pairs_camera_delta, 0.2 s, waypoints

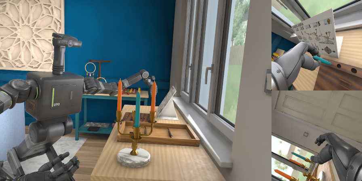R -221 228 666, 66 -47 58, 69 8 -72, 50, tips 15 14 125, 24 79 125, 6 79 125, -10 40 66, -21 39 59. L 155 44 1801, -4 99 15, -78 6 -62, 10, tips 15 -34 123, 24 -59 125, 6 -60 124, -10 -42 56, -22 -41 51. Base. Camera 499, 5 -99 -14

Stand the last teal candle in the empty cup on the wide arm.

R: position x=+0 y=+0 z=+0 rotation rx=+0.0 ry=+0.0 rz=+0.1 grip=-1 thumb thumb_x=+0 thumb_y=+0 thumb_z=+0 index index_x=+0 index_y=+0 index_z=+0 middle middle_x=+0 middle_y=+0 middle_z=+0 ring ring_x=+0 ring_y=+1 ring_z=+0 little little_x=+0 little_y=+0 little_z=+0 | L: position x=-11 y=-11 z=-50 rotation rx=-0.3 ry=+4.9 rz=+0.7 grip=-10 thumb thumb_x=+0 thumb_y=-14 thumb_z=-4 index index_x=-1 index_y=+6 index_z=-2 middle middle_x=-1 middle_y=+6 middle_z=-3 ring ring_x=+0 ring_y=-1 ring_z=-1 little little_x=+0 little_y=+0 little_z=+0 | base forward=+0 left=+0 turn_left=+0.0
